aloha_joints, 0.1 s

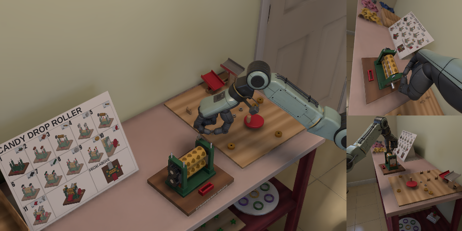R joints -28 14 110 7 -86 -9, 557 302 183, 2 2 -100, 77 63 3, 2, tips 22 40 128, 24 69 131, 8 54 76, -13 51 67. Torso joints 780. Base. Camera -197 1321 1358, 51 -56 -66, -74 -67 0
[-0.486, 0.246, 1.922, 0.122, -1.506, -0.165, 0.02, 0.022, 0.040, 0.128, 0.024, 0.069, 0.131, 0.008, 0.054, 0.076, -0.013, 0.051, 0.067, 0.780, 0.000, 0.000, 0.000]

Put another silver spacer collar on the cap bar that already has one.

[-0.503, 0.245, 1.901, 0.178, -1.494, -0.229, 0.00, 0.023, 0.051, 0.124, 0.026, 0.058, 0.125, 0.008, 0.054, 0.076, -0.013, 0.051, 0.067, 0.780, 0.000, 0.000, 0.000]
